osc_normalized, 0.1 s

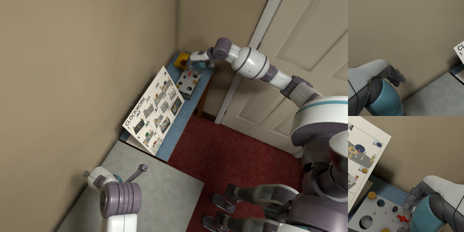R 609 -550 967, 3 0 -100, 100 -9 3, 40, tips 21 28 153, 30 88 154, 6 88 154. L 596 249 1149, 0 0 -100, -100 0 0, 119, tips 21 14 152, 30 -130 154, 6 -130 154. Base. Camera 347 257 1897, 21 -43 -88, -88 -47 2

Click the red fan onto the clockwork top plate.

[-0.074, 0.043, 0.035, 0.000, 0.000, 0.000, 0.33, 0.000, 0.000, 0.000, 0.000, 0.000, 0.000, 0.000, 0.000, 0.000, 0.000, 0.000, 0.000, 0.000, 0.000, 0.000, -1.00, 0.000, 0.000, 0.000, 0.000, 0.000, 0.000, 0.000, 0.000, 0.000, 0.000, 0.000, 0.000]
